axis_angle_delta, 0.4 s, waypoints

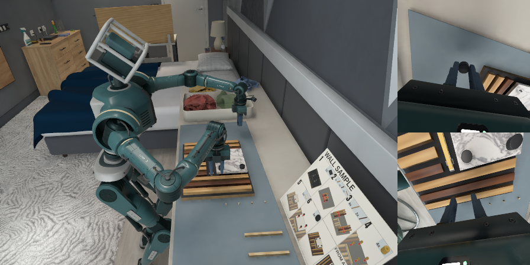R 429 -213 122, 0 0 -100, 100 -3 0, 33. L 603 218 103, 0 0 -100, 7 -100 0, 24. Base. Camera 358 -1075 858, 0 85 -53, 100 -4 -5

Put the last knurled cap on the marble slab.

right position: 0.1 0.0 0.0; rotation: 0.12 -0.13 0.99 0.2
left position: -1.3 -8.0 1.0; rotation: -0.01 0.00 1.00 39.2; gripper: 0.0
base: 0.0 0.0 0.0
